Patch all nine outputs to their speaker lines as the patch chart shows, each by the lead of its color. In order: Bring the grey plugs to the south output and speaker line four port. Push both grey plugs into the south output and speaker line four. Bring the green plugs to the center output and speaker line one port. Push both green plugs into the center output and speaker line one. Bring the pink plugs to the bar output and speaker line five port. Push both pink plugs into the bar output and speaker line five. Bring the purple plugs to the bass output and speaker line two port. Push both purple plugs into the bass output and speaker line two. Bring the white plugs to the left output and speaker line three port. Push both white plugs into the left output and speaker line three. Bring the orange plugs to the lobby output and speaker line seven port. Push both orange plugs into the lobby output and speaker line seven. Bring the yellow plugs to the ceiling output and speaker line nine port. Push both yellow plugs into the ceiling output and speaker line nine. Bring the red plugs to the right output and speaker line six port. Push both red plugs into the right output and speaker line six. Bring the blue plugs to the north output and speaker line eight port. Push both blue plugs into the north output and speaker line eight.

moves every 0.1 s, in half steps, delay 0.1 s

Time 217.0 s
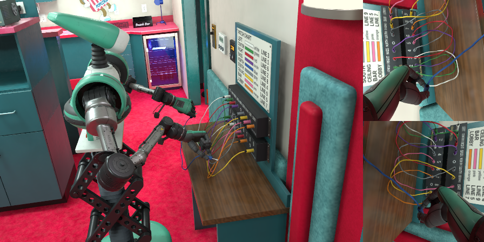C525 R514668541557569456560501580001t515535624i516558626m507545563r490543556l478542551e437636465 L501667643546569556423499564001t515464625i516441627m507455563r490457557l478458551e409635699

R520406523503464500500t501515495 L526402488498536501500
R520406517502462499500 L527404482500536500500
R523412520500462500500 L529412472500534500500
R529430528501464502500 L533432456498532501500
R533450535501464502500 L540452439497532503500
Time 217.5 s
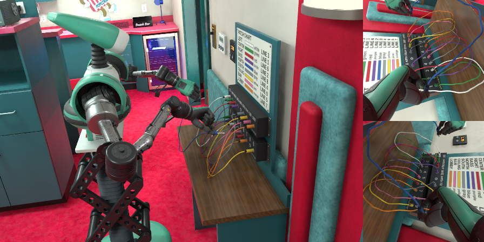C525 R520645548568570478529501596001t515535624i516559626m507545563r490543556l478542551e444625462 L509644635561569539447499585001t515464625i515441627m507455563r490457556l478459551e417626701

R538468544501464502500 L544472422497532503500
R540482550501464502500 L546482413498532501500
R542492551501466502500 L547488407498530501500
R542494548501468502500 L547488407498530501500
R545502540502474499500 L548492411498528501500
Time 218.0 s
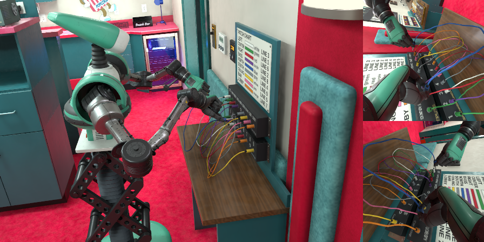C525 R531640562571571501498501600001t515535624i516559626m507545563r490543556l478542551e456629471 L522639612567571520473499596001t515464625i515441627m507455563r490457556l478459551e439634688

R549512532502480499500 L547496420498526501500
R548526522500488500500 L549508437498520501500
R542538512 L550518457498514501500
R531548505 L547526481498508501500
R518554503 L540530497
